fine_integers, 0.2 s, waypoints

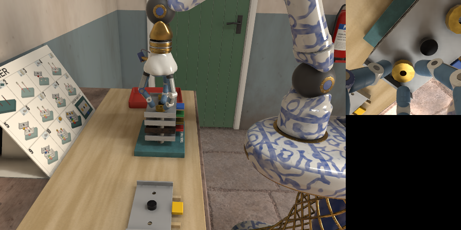R 498 44 167, 1 0 -100, -97 -24 -1, 32, tips 0 -24 147, 21 12 147, -21 12 147. Base. Camera 440 758 487, 3 -89 -45, -100 -4 2
49762,4399,16673,-24700,19348,-59,3200,0,-2401,14683,2053,1191,14667,-2100,1214,14662,0,0,0

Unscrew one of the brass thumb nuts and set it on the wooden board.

49703,4370,15997,-25939,17666,-56,1110,0,-1801,14683,1586,881,14670,-1687,907,14663,53,-46,9
